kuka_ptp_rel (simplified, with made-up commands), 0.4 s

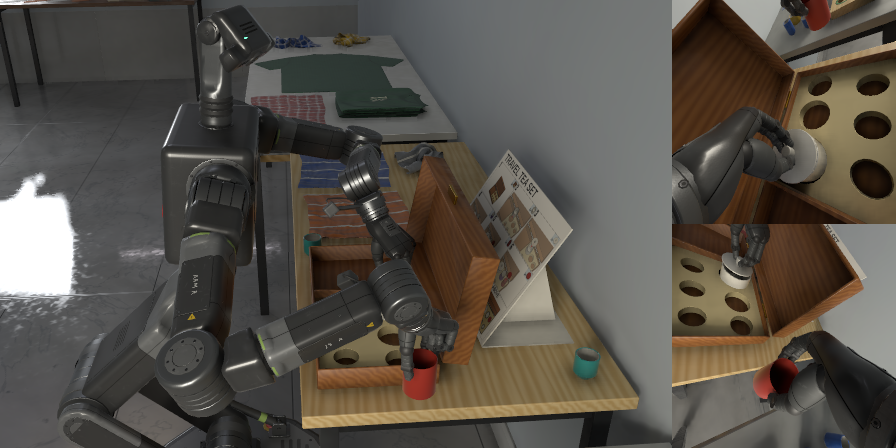R joints -10 70 30 111 99 -80 -37, 364 -411 143, 0 0 -100, 64 77 0, 49, tips 15 13 125, 24 76 125, 7 78 125, -10 43 56, -22 42 51. L joints 76 19 -84 120 46 -75 52, 359 -83 95, 0 0 -100, -64 77 0, 9, tips 14 -33 124, 23 -57 125, 6 -57 125, -10 -43 56, -22 -42 51. Torso joints 249. Base. Camera 169 -1334 870, 6 89 -45, 100 -7 -1

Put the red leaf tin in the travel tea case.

R: GRIP(33.6)
L: PTP_REL {A1 -0.46, A2 -0.15, A3 -0.35, A4 -0.49, A5 -0.61, A6 0.41, A7 -0.14}
L: GRIP(0.0)
